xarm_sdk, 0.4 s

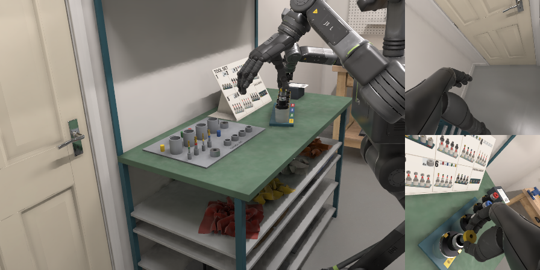R 285 -580 186, -1 -3 -100, 17 -98 3, 20, tips 15 29 124, 23 63 125, 6 65 125, -10 43 56, -22 42 51. L 406 291 423, 0 0 -100, -97 -25 0, 96, tips 15 12 123, 21 -106 124, 4 -106 125, -13 -107 122, -28 -104 102. Base. Camera 437 1245 668, 13 -92 -37, -99 -12 -5
right.set_servo_cartesian([285.4, -579.8, 186.1, 178.4, 0.9, 9.9])
right.set_gripper_position(175)
right.move_thumb(14.7, 28.8, 123.9)
right.move_index(23.3, 62.5, 125.0)
right.move_middle(6.2, 64.6, 125.5)
right.move_ring(-9.9, 42.7, 56.1)
right.move_little(-21.9, 42.1, 50.7)
left.set_servo_cartesian([405.6, 291.4, 422.7, -179.9, 0.1, -75.7])
left.set_gripper_position(850)
left.move_thumb(15.1, 12.0, 123.1)
left.move_index(21.1, -105.7, 124.2)
left.move_middle(4.0, -106.2, 125.3)
left.move_ring(-12.5, -106.9, 121.5)
left.move_little(-28.1, -104.4, 102.2)
base.move(0.0, 0.0, 0.0)

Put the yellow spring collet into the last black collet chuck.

right.set_servo_cartesian([286.9, -578.3, 186.0, 178.3, 0.9, 9.8])
right.set_gripper_position(42)
right.move_thumb(14.6, 41.9, 120.0)
right.move_index(22.4, 57.1, 123.4)
right.move_middle(6.0, 56.6, 122.4)
right.move_ring(-10.1, 42.1, 56.0)
right.move_little(-21.4, 41.7, 50.9)
left.set_servo_cartesian([405.5, 291.4, 422.7, -179.8, 0.1, -75.7])
